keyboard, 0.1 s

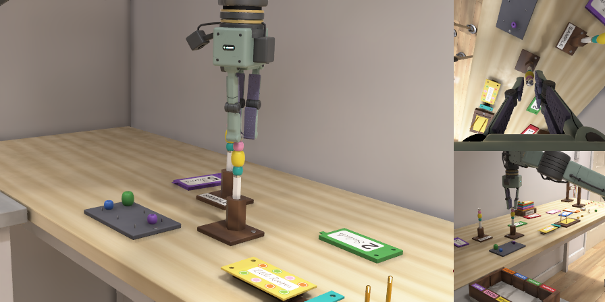R 22 177 918, 0 100 0, 42 0 91, 20. Camera 343, 1 23 97, 100 -3 0

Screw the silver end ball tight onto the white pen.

> q6
